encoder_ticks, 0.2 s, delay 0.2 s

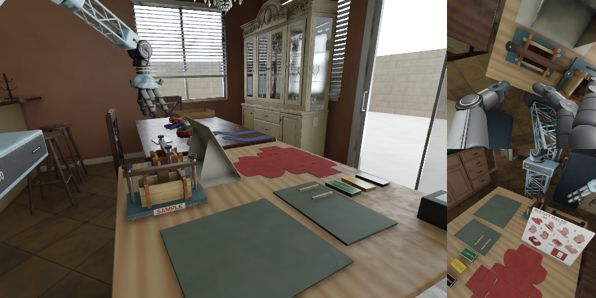R joints -75 40 -34 88 25 60 104, 504 587 311, 0 0 -100, 35 -94 -1, 44, tips 0 -35 176, 30 125 156, 0 32 178, -30 123 159. Torso joints 529. Base. Camera 411 -574 439, 37 88 -29, 92 -40 -4
1191,2506,1660,3047,2334,2726,3236,44,0,-35,176,30,125,156,0,32,178,-30,123,159,529,0,0,2048

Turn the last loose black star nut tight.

1189,2503,1660,3058,2332,2723,3235,43,0,-34,176,30,125,157,0,33,178,-30,126,156,529,0,0,2048
